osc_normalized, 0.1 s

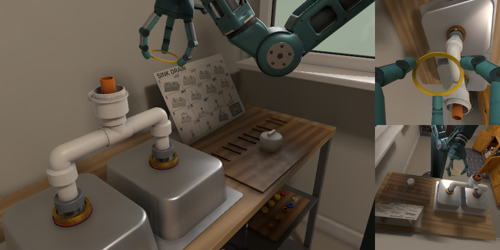R 268 473 406, 11 27 -96, -99 8 -9, 75, tips 0 -45 153, 40 23 152, -40 23 152. Base. Camera -461 506 553, 90 -10 -43, -13 -99 -4

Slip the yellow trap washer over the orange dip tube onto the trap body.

[-0.103, 0.110, 0.020, -0.038, 0.012, 0.074, 0.19, 0.000, 0.000, 0.000, 0.000, 0.000, 0.000, 0.000, 0.000, 0.000, 0.000, 0.000, 0.000]
